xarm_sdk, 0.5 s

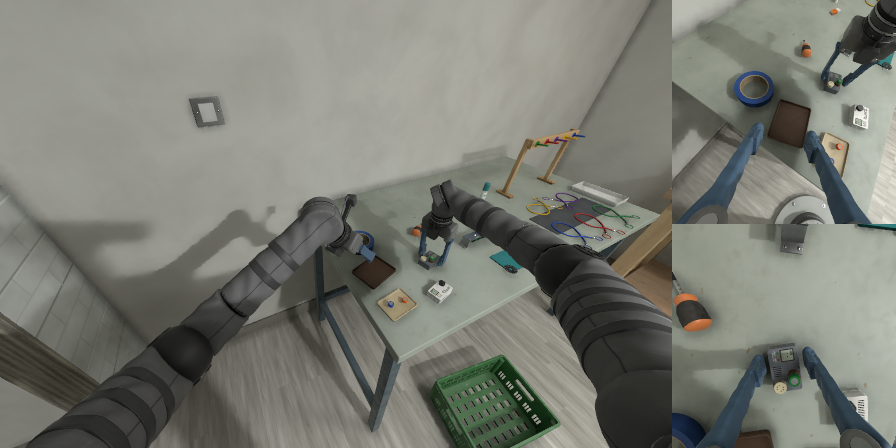R 652 -473 28, 5 -11 -99, -87 -50 1, 58. L 612 -188 141, 39 -48 -79, -77 -64 1, 64. Camera 105 -18 641, 78 -16 -60, -20 -98 0
right.set_servo_cartesian([652.4, -472.8, 27.8, 179.6, -6.9, -59.9])
right.set_gripper_position(398)
left.set_servo_cartesian([612.3, -188.3, 141.3, 179.6, -38.2, -49.7])
left.set_gripper_position(439)

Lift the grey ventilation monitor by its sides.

right.set_servo_cartesian([653.2, -473.1, 18.1, 179.7, -6.9, -59.8])
right.set_gripper_position(123)
left.set_servo_cartesian([612.3, -188.3, 141.3, 179.6, -38.2, -49.8])
